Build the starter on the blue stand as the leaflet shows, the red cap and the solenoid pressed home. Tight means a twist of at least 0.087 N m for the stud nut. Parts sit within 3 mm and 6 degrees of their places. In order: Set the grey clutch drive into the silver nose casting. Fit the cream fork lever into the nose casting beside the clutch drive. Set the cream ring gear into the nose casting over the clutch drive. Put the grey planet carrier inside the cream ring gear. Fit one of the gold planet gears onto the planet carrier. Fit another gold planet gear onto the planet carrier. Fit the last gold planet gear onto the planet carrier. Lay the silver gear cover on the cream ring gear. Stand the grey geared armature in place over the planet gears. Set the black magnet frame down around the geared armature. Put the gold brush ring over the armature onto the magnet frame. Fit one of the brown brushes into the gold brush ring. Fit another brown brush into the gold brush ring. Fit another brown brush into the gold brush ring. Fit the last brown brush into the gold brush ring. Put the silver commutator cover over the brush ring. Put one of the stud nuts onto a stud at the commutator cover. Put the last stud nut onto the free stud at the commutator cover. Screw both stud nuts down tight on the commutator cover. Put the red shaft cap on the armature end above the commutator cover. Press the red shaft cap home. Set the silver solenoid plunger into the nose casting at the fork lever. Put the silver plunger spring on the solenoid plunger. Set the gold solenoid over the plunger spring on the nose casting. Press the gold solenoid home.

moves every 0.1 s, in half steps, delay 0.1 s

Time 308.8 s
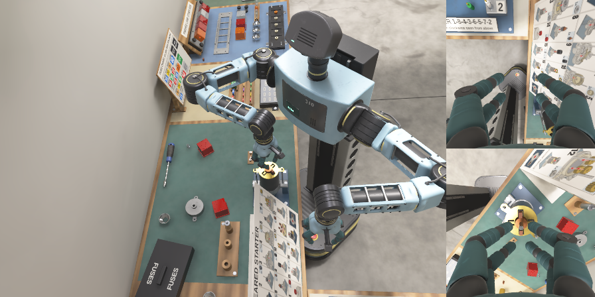C552 R499772435502600502422503438022t519481631i519519631m481516631r481484631e443721487 L534759354500600500400500508050t519533631i519467632m481467631r481534631e610713363

hold
B497495495
B492487487
B486477478
B481468469
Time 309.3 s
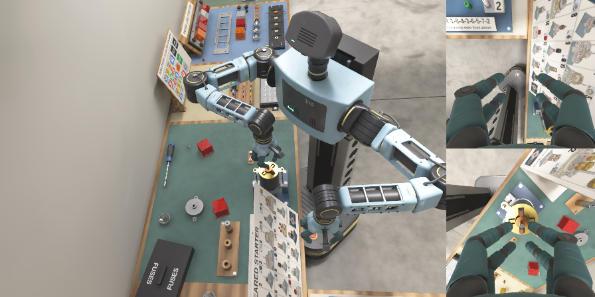C552 R498773437502600502421503439022t519481631i519519631m481516631r481484631e443721492 L532760356500600501400500510050t519533631i519467632m481467631r481534631e607713365

B475459461
B471453454
B467448448
B464444444
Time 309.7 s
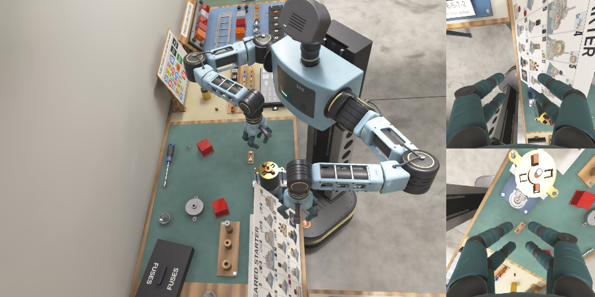C552 R491772463503600501415503448022t519481631i519519631m481516631r481484631e442721522 L516759378500600500402500520050t519533631i519467632m481467631r481534631e593713378

B462441442
B462440441
B462441441
B464444443
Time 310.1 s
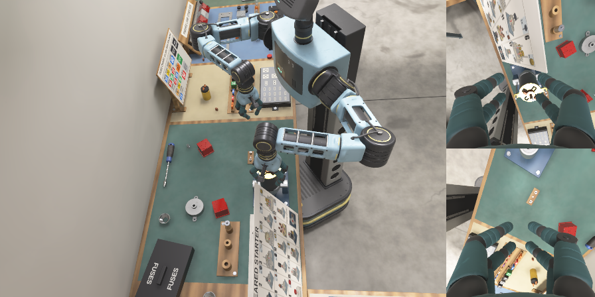C552 R487772502503600501407503463022t519481631i519519631m481516631r481484631e448721568 L497759415500600500407500536050t519533631i519467632m481467631r481534631e573713402

B466448448
B470453453
B474459460
B480467467
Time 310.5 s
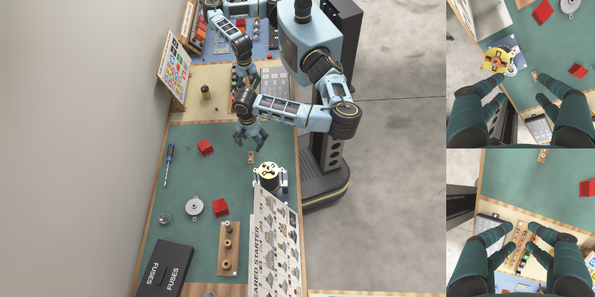C552 R488772539503600500403503477022t519481631i519519631m481516631r481484631e460721609 L485759451500600500413500550050t519533631i519467632m481467631r481534631e558713426

B486475476
B492485486
hold
hold
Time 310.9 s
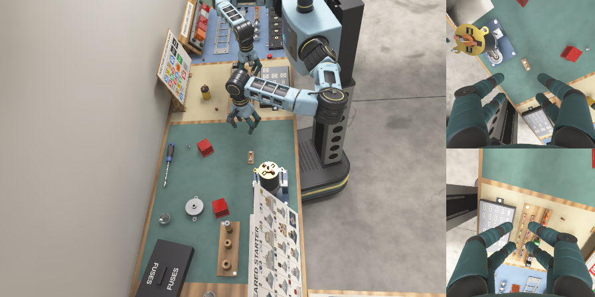C552 R491772557503600500401503485022t519481631i519519631m481516631r481484631e467721629 L481759469500600500417500556050t519533631i519467632m481467631r481534631e552713439

hold
hold
hold
hold
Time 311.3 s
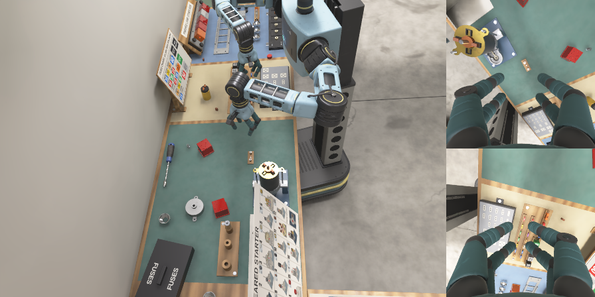C552 R491772555503600501401503484022t519481631i519519631m481516631r481484631e467721629 L481760467500600500417500556050t519533631i519467632m481467631r481534631e552713439

hold
hold
R481496515500514500500 L492510521500490500500t500498500i500503500m500503500r500497500
R461492535500530500500 L482520543500478500500t500488500i500512500m500512500r500488500e466488506
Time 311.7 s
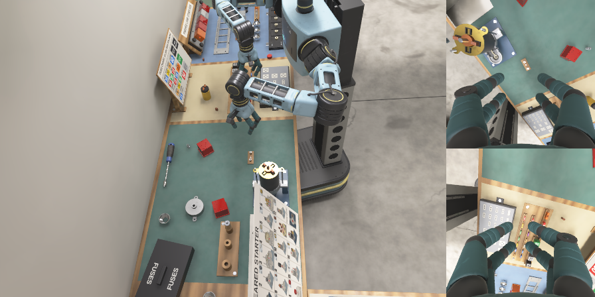C552 R491772556503600500401503485022t519481631i519519631m481516631r481484631e468721629 L481759468500600500417500556050t519533631i519467632m481467631r481534631e552713439

R433486563500550502500 L470534576502464498500i500512500m500512500r500488500
R415482584500566502500 L457544598502454498500t500489500i500511500m500511500r500488500
R406480600500576502500 L450554613502446498500t500489497i500519494m500518494r500482494
R406478611500582502500 L447558620502442500500t500497500i500503500m500503500r500496500
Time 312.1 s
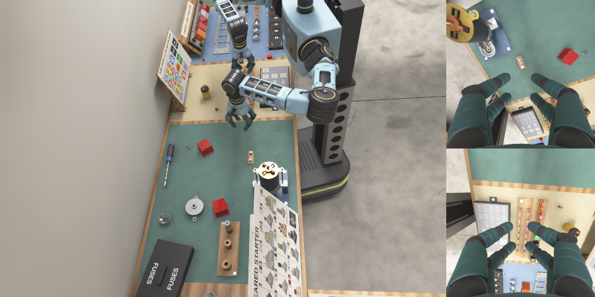C552 R482771563503600500400503506022t519481631i519519631m481516631r481484631e469720639 L477764477500600501409500542028t519522631i519478632m481478631r481523631e544710441

R414478620502584502500 L447562622504440501500t500488496i500520492m500519493r500481493
R421478626502586502500 L448562625506440501500t500502502i500495502m500495502r500505502e389476563
R433478632502586500500 L446562624506440501500
R440478637502586500500 L446560624506438501500r500510503
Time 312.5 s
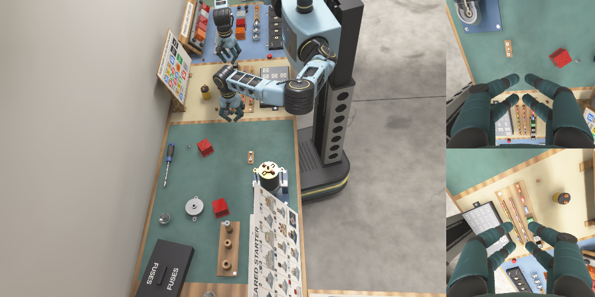C552 R468767581502600498413502549022t519481631i519519631m481516631r481484631e477720657 L468774496501600501401501512005t519513629i519492628m481491628r481509628e527705448

R451478643504586501500 L446560624504438503500
R461478645504584503500 L446560624504438503500t500501500
R468476647504586503500 L446562624504440503500
R473476645504584501500 L446562624506440503500i500499500
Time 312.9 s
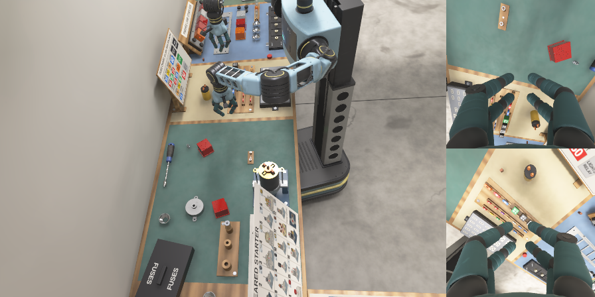C552 R458764603501600498445502583022t519481631i519519631m481516631r481484631e489721672 L459783515500600503402501479021t519519631i519482631m481482631r481519631e511704461

R472478639502582500500 L447562622506438503500
R468480626502574500500 L445562622503438505500
R469484602502556500500 L445562622503438505500e438538623
R472488574504536501500 L445562622503438505500
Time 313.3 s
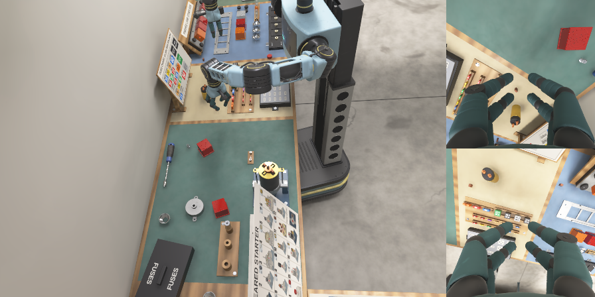C552 R453761625500600498486501599022t519481631i519519631m481516631r481484631e502723682 L451793534498600504414501448022t519519631i519481631m481481631r481519631e497709478

R484492544 L445564620503438505500
R492494521502508500500 L448568614503440505500
R499496506 L456576595503444505500
L468584573503450505500
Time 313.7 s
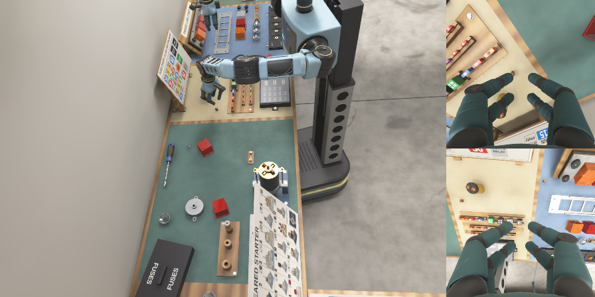C552 R450759635500600500502500600022t519481631i519519631m481516631r481484631e505723684 L441804554496600504436500423022t519519631i519481631m481481631r481519631e490717498

L479580545501464504500
L490568522e502568541
L497544507
hold
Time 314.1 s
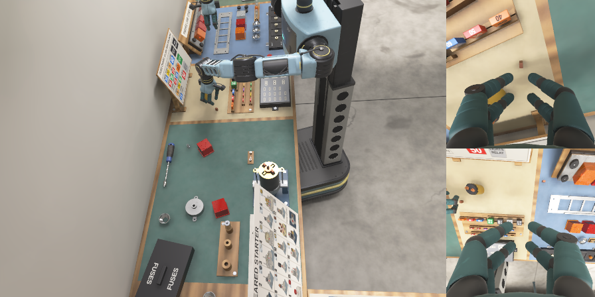C552 R449759635500600500503500600022t519481631i519519631m481516631r481484631e505723684 L437816564494600503455500411022t519519631i519481631m481481631r481519631e489728511

L500508498
hold
hold
hold
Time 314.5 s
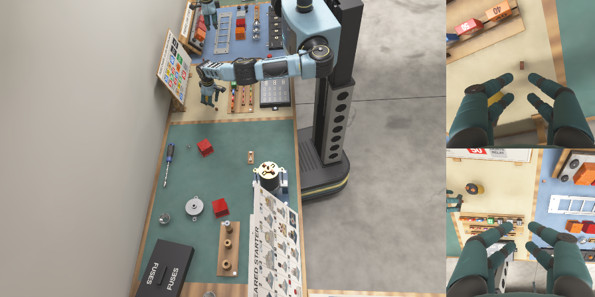C552 R450759635500600500503500600022t519481631i519519631m481516631r481484631e505723684 L437819564493600503456500410022t519519631i519481631m481481631r481519631e489732512

hold
hold
R503498494 L503498496
R503498493 L503498494
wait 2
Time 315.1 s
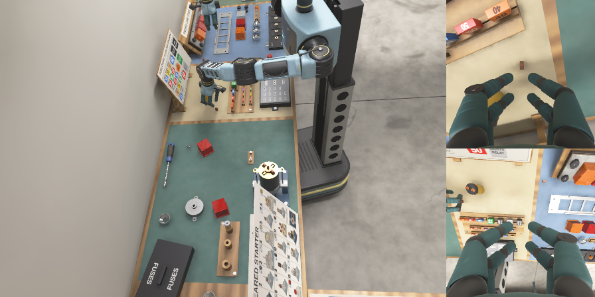C552 R450759635500600500503500600022t519481631i519519631m481516631r481484631e505723684 L437819564493600503456500410022t519519631i519481631m481481631r481519631e489732511

hold
hold
L505512497502496502500
L505526495502494502500
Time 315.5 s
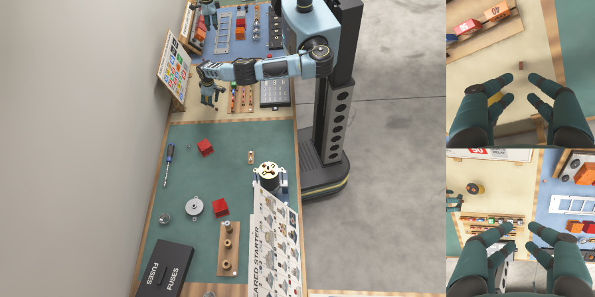C552 R450759634500600500503500600022t519481631i519519631m481516631r481484631e505723684 L437819564492600503456500410022t519519631i519481631m481481631r481519631e489732511

L505542495
L505548495502496500500
R502498498 L505542497e505544507
L504534499500498500500e507540507
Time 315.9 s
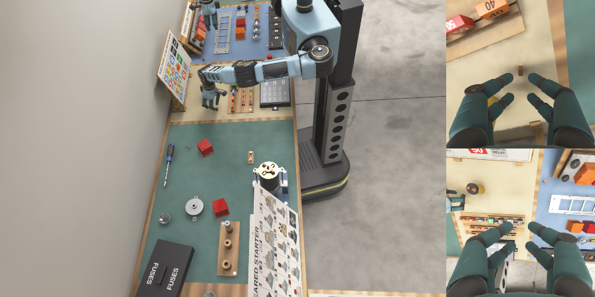C552 R450759634500600500503500600022t519481631i519519631m481516631r481484631e505723684 L437826563492600504458500409022t519519631i519481631m481481631r481519631e489735512

hold
L503510496
hold
hold
